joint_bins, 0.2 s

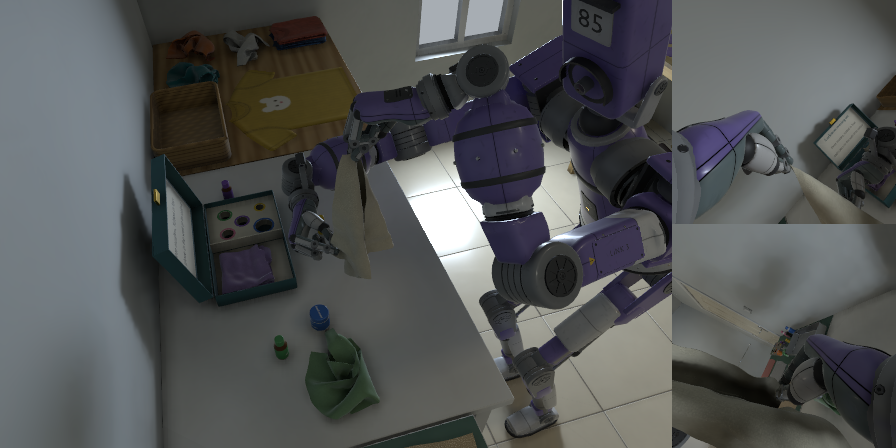R joints 95 20 -48 47 132 -73 15, 616 2 240, -57 82 0, 81 56 -17, 0, tips 13 40 125, 17 51 125, 7 44 66, -10 41 59. L joints 123 16 -41 100 43 -102 36, 573 15 473, 43 -6 -90, -85 31 -42, 0, tips 11 -44 125, 20 -50 125, 6 -45 63, -10 -43 56. Torso joints 370. Base. Camera 750 624 971, -15 -68 -72, -96 27 -5

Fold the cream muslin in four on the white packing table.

128 128 128 128 128 128 128 0 128 128 128 128 128 128 128 128 127 128 128 127 128 128 128 128 128 128 128 0 128 128 128 128 128 128 128 128 128 128 128 128 128 128 128 128
